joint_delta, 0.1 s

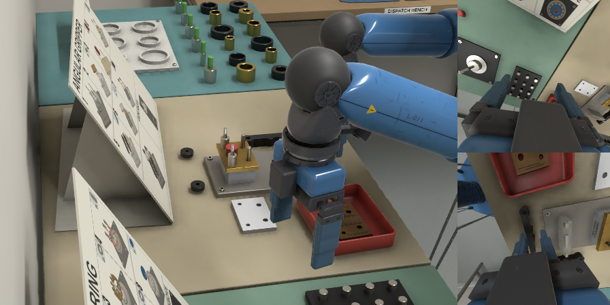R joints -14 -11 110 0 -99 -77, 360 -149 55, 0 0 -100, 100 0 0, 28. L joints 0 18 95 0 -114 14, 534 217 163, 0 0 -100, 24 -97 0, 94. Torso joints 803. Base. Camera 819 961 770, -20 -83 -52, -98 22 4

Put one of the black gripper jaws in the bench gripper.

R489486499502514511500 L500501498500501500500 B500500500
